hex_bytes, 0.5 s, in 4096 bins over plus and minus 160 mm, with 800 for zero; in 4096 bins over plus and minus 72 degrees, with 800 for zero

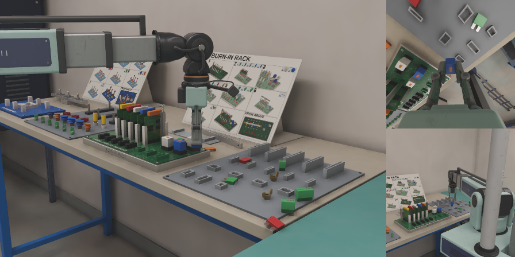R 10 298 1074, 1 100 -1, -2 -1 -100, 21. Base. Camera 390, 0 25 97, 100 0 0

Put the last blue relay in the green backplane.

60728870E7F880CB14FFF800800800
